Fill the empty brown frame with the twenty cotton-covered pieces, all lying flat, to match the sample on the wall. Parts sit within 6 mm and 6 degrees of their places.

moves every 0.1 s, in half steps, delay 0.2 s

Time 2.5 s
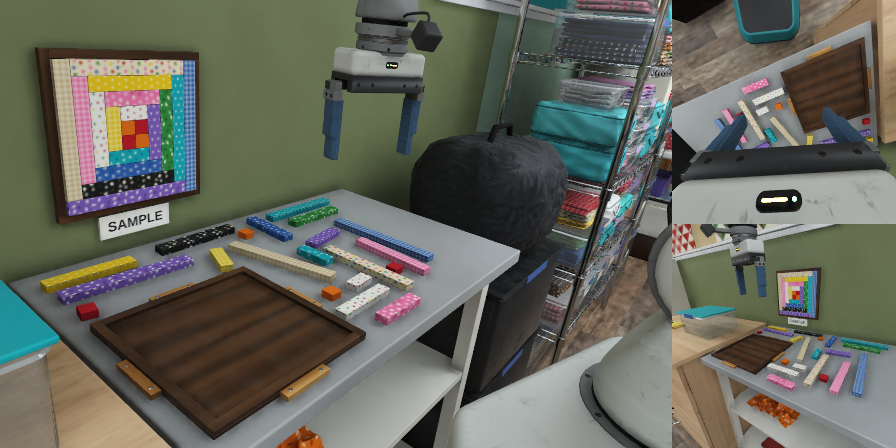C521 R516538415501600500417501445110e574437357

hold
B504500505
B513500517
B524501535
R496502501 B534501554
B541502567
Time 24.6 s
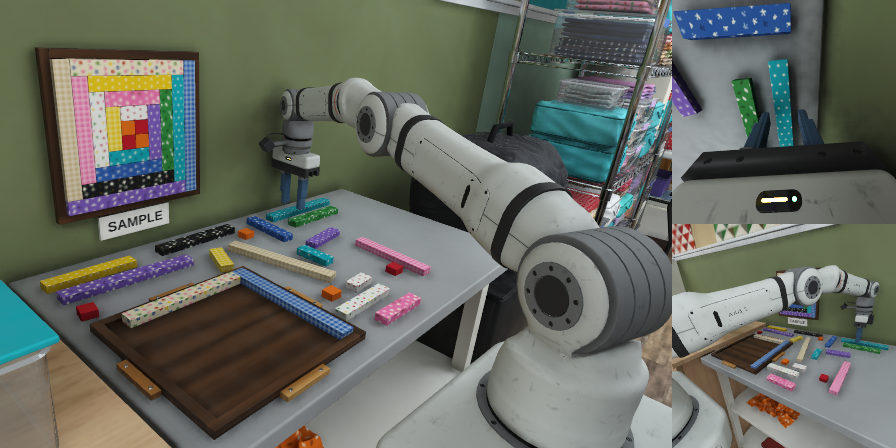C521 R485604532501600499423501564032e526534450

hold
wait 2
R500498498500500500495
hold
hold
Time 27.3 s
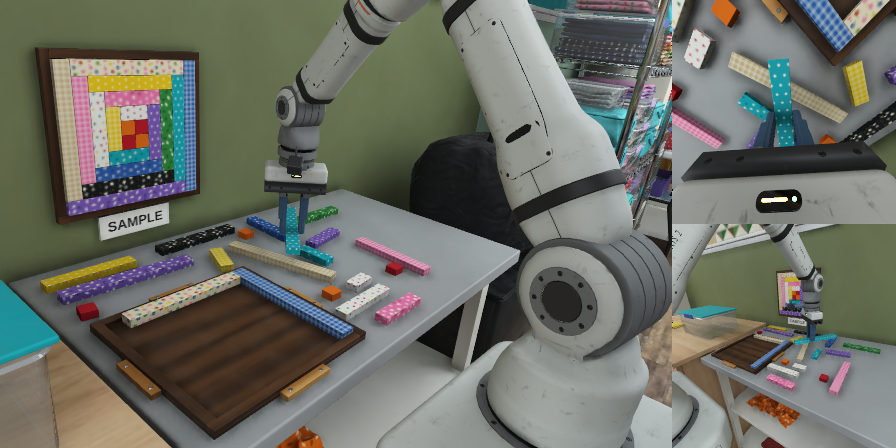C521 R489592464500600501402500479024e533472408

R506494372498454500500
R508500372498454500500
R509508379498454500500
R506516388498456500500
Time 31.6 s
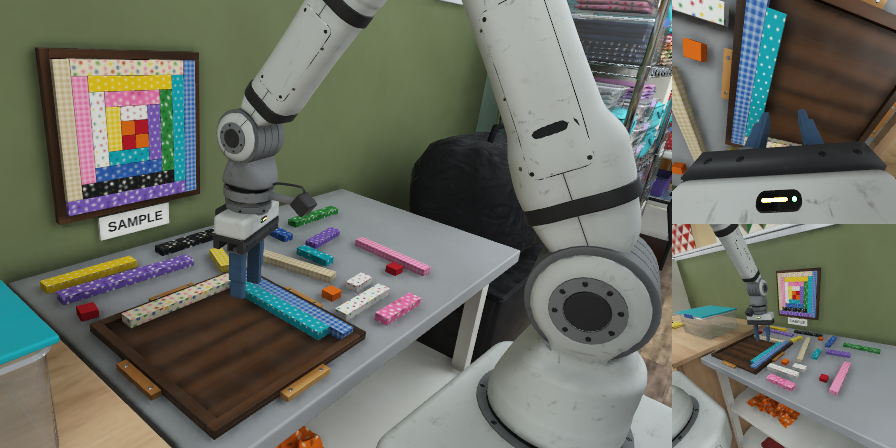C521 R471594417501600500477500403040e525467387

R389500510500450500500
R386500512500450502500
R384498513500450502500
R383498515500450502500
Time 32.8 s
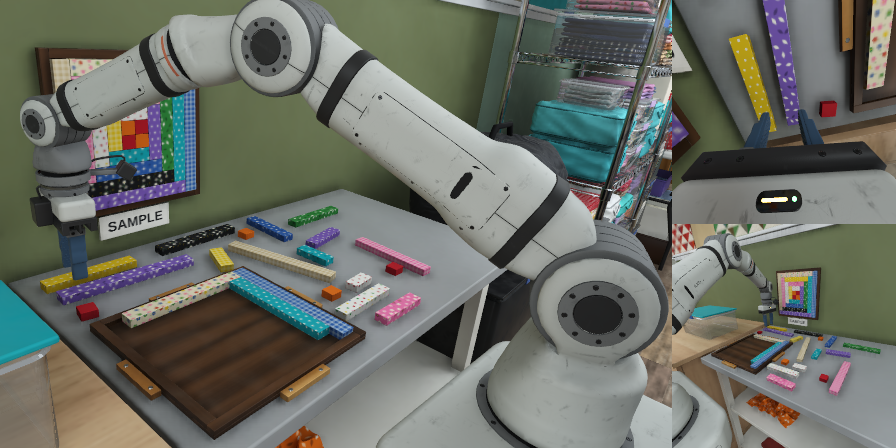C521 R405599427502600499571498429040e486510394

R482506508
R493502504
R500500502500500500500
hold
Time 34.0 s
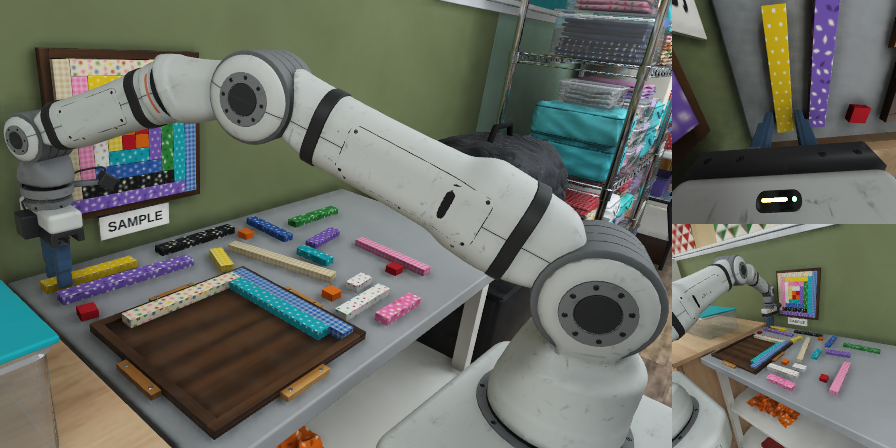C521 R400604429501600501576500435024e482519396

hold
R500498500500500500495
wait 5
R502486499
R509470496
R530458487
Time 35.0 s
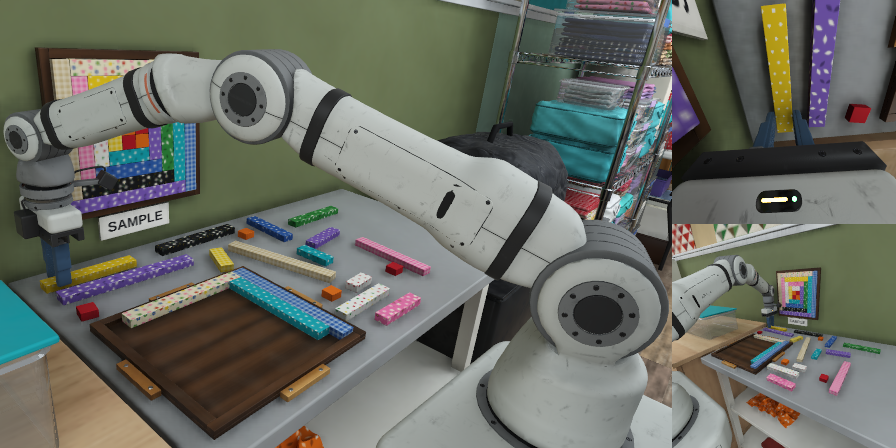C521 R400604429501600501576500435024e482518396

R556458474
R583462462
R603468455
R617476450498498500500
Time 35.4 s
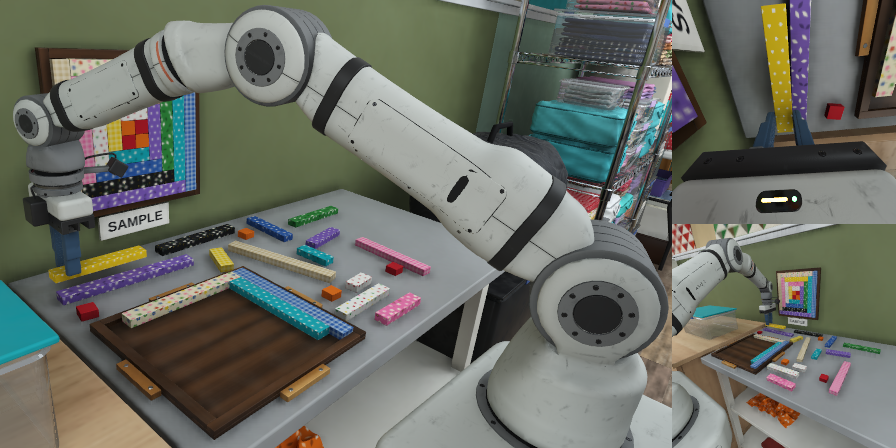C521 R410596425501600501576500435024e490502393

R619486448
R615496449
R606506453
R587514461500498498500
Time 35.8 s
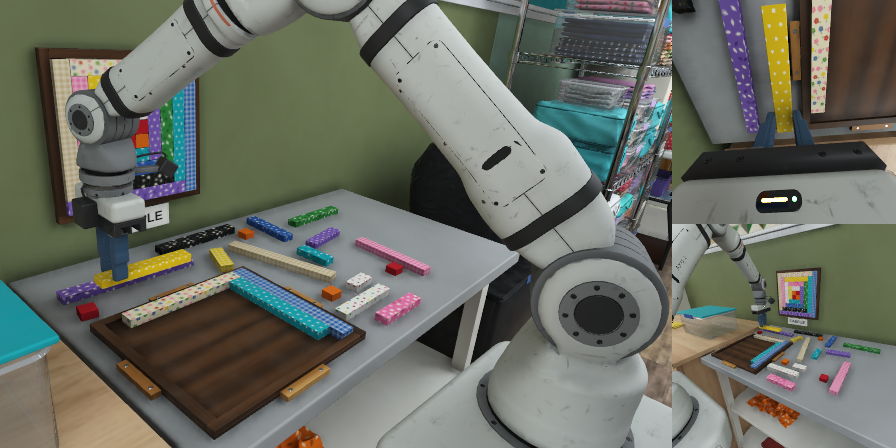C521 R433593415500600500577500436024e505481387

R567518471
R542518479
R525512490
R512506495
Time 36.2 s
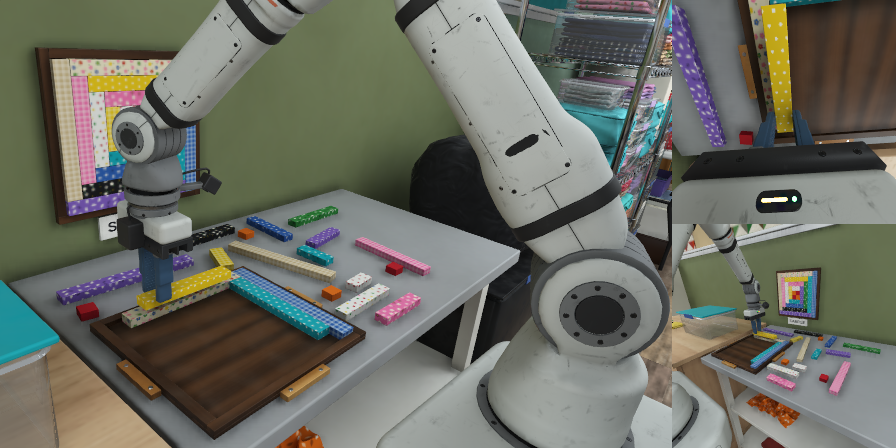C521 R447596408500600501577500436024e512475383

hold
R500500500
hold
hold
R500512502
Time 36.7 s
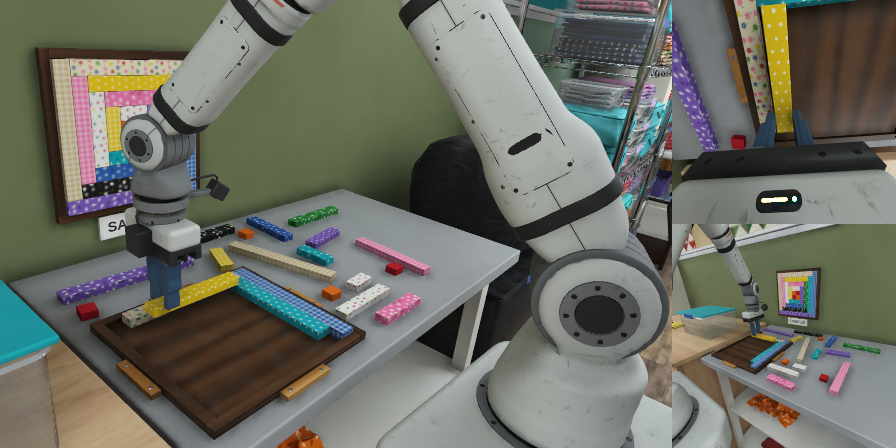C521 R449597408501600500577500436024e512474383

R501524504
R501528506
R500520508
R500510510
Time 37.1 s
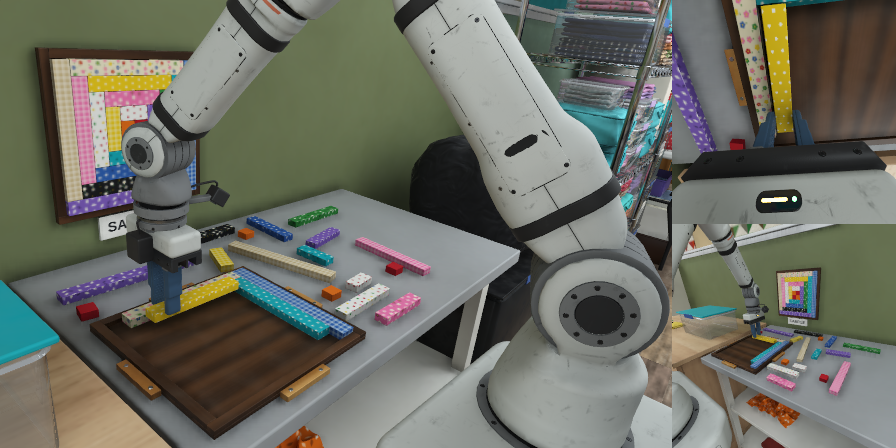C521 R449600408501600500577499436024e510476384

R499504512
R500500510
hold
hold
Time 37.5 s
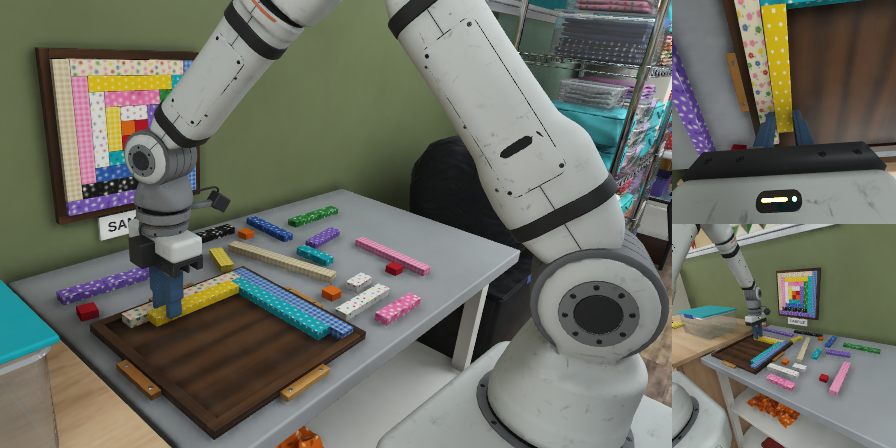C521 R449602410501600500577499436024e509477386

R499500504500500500510
R499500504500500500509
hold
hold
hold
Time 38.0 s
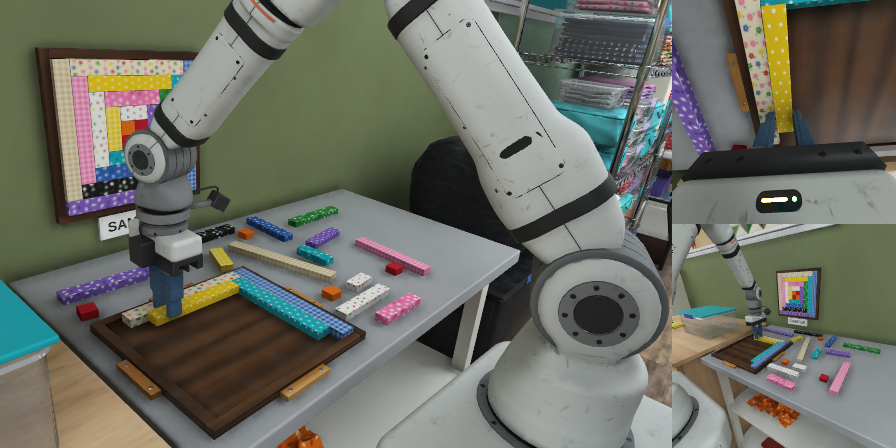C521 R449602411501600500577499436033e509477386

hold
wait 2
R501486502500500500507
R504472507
R512466528
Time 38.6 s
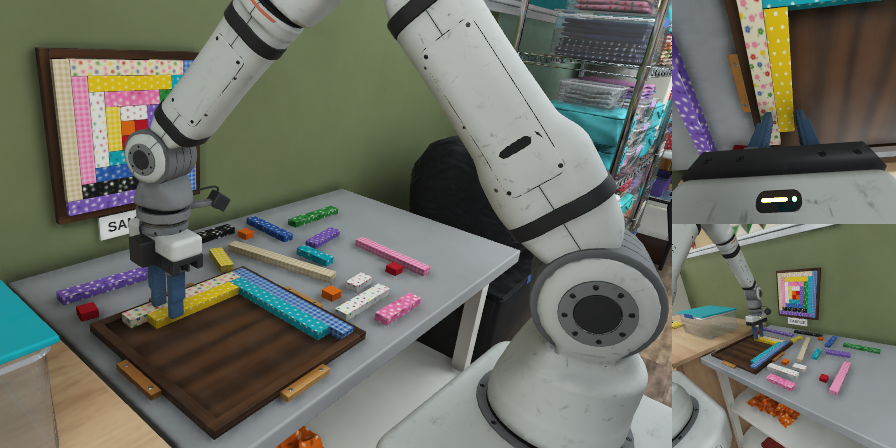C521 R449601411501600500577499436033e510477386

R522470553
R534478580
R542484599
R546492610
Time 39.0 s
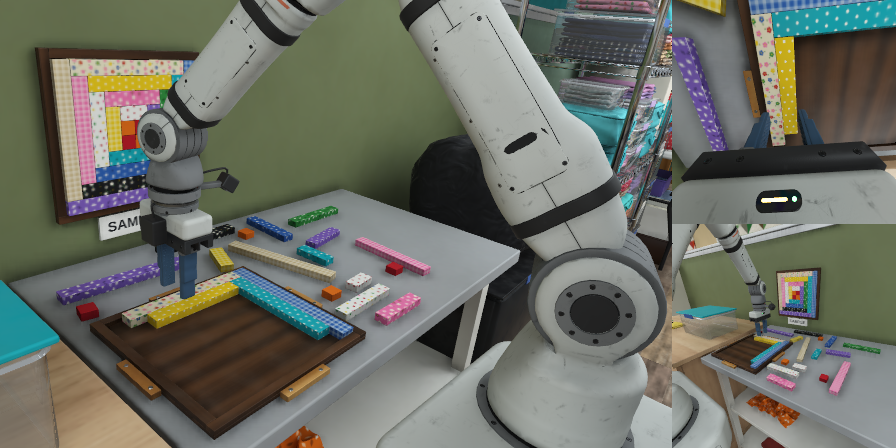C521 R453595420501600500577499436040e514474389

R547498614
R548500616
R551500615
R550498617
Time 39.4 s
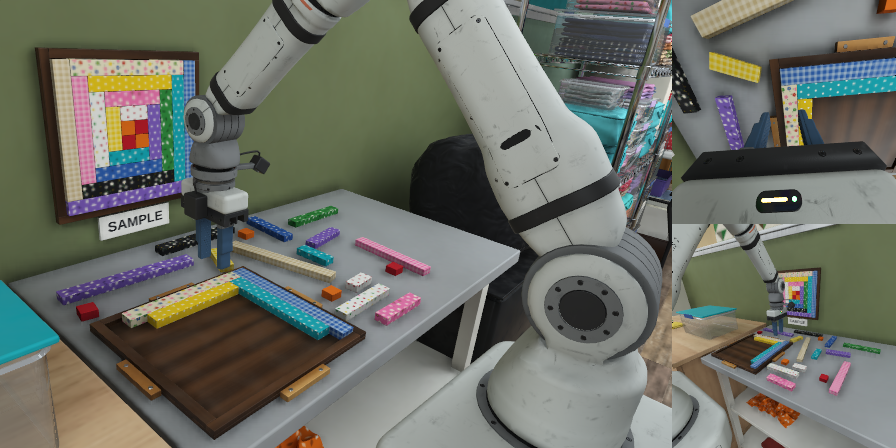C521 R462594443501600499577499436040e519476400

R550500617
R550500617
R549498615
R549498615
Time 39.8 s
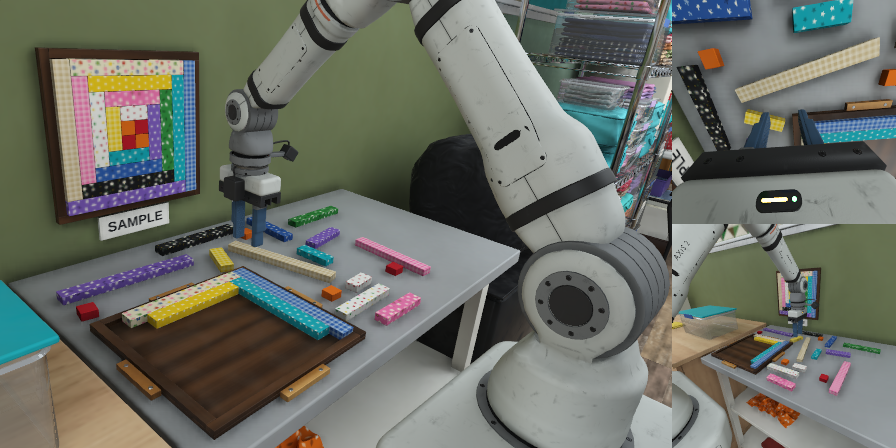C521 R472594466501600499577499436040e523480412

R549500615
R550500617
R550500617
R548502616
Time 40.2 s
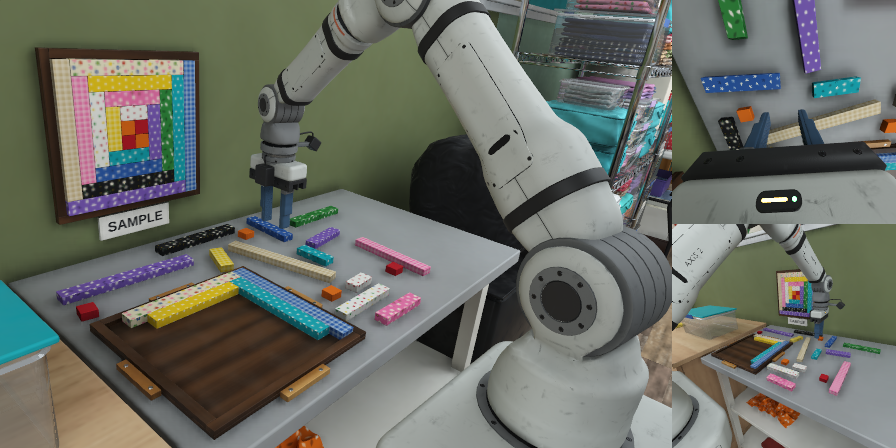C521 R482594489501600499577499436040e527487424

R549506615
R546514608
R542522599
R534526580
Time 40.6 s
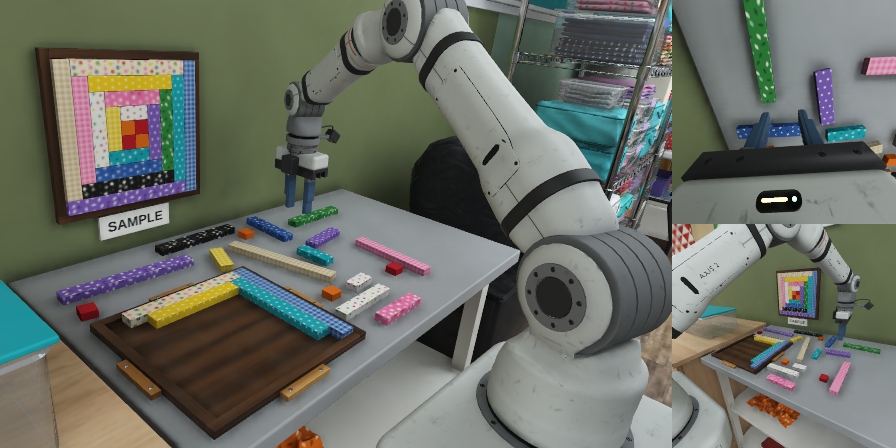C521 R492595513501600499577499436040e531500437

R526526562
R517520541
R510516525
hold
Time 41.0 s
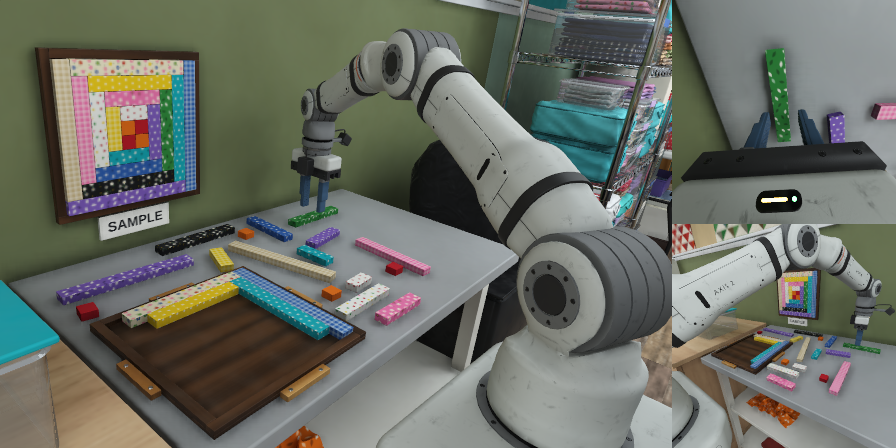C521 R498600526501600499577499436040e533512445

hold
hold
hold
hold
